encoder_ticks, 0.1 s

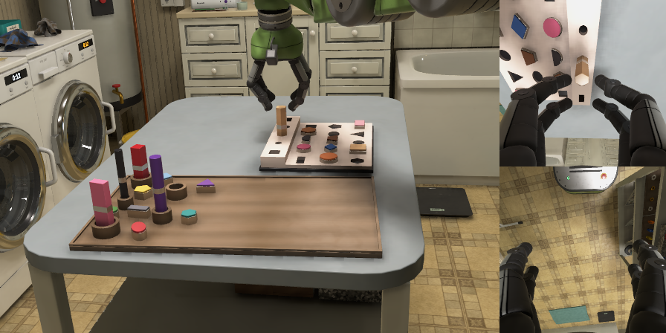R joints -29 -38 89 59 123 144 62, 388 -28 127, 0 0 -100, 0 100 0, 126, tips 18 -74 147, 18 74 147, -18 74 147, -18 -74 147. L joints 42 24 43 31 41 -106 -89, 545 571 93, 23 3 -97, -16 99 0, 29, tips 19 23 146, 18 -22 146, -18 -22 146, -18 22 146. Torso joints 787. Base. Camera -523 235 401, 87 33 -37, 34 -94 -5
1721,1618,3065,2724,3446,3688,2750,126,18,-74,147,18,74,147,-18,74,147,-18,-74,147,2524,2321,2542,2406,2513,839,1038,29,19,23,146,18,-22,146,-18,-22,146,-18,22,146,787,0,0,2048

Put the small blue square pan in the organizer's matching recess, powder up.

1720,1619,3062,2725,3448,3686,2752,126,18,-74,147,18,74,147,-18,74,147,-18,-74,147,2536,2326,2567,2423,2556,757,1051,30,19,23,147,18,-23,147,-18,-22,146,-18,22,147,788,0,0,2048
